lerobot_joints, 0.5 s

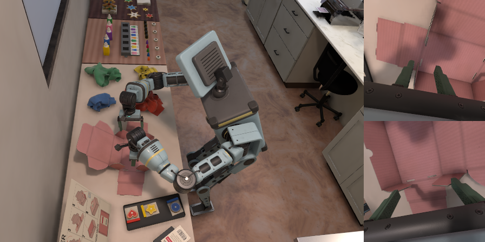R joints 99 20 -60 83 79 -100 -19, 555 -72 99, -7 23 -97, 97 -22 -12, 110. L joints 108 28 -73 88 78 -100 47, 569 142 105, 5 -1 -100, -18 -98 0, 44. Torso joints 391. Base. Camera 673 952 1382, -25 -61 -75, -97 23 13
{"right_j1.pos": 98.9, "right_j2.pos": 20.3, "right_j3.pos": -60.4, "right_j4.pos": 83.4, "right_j5.pos": 79.3, "right_j6.pos": -100.2, "right_j7.pos": -19.1, "right_grip.pos": 100, "left_j1.pos": 107.7, "left_j2.pos": 28.0, "left_j3.pos": -72.9, "left_j4.pos": 87.9, "left_j5.pos": 78.0, "left_j6.pos": -99.7, "left_j7.pos": 46.9, "left_grip.pos": 40, "t1.pos": 391.0, "forward.pos": 0.0, "left.pos": 0.0, "turn_left.pos": 0.0}

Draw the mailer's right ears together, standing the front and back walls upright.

{"right_j1.pos": 97.0, "right_j2.pos": 21.7, "right_j3.pos": -60.6, "right_j4.pos": 89.6, "right_j5.pos": 78.6, "right_j6.pos": -100.1, "right_j7.pos": -14.7, "right_grip.pos": 100, "left_j1.pos": 107.7, "left_j2.pos": 28.0, "left_j3.pos": -72.9, "left_j4.pos": 87.9, "left_j5.pos": 78.0, "left_j6.pos": -99.6, "left_j7.pos": 46.9, "left_grip.pos": 40, "t1.pos": 390.9, "forward.pos": 0.0, "left.pos": 0.1, "turn_left.pos": 0.0}
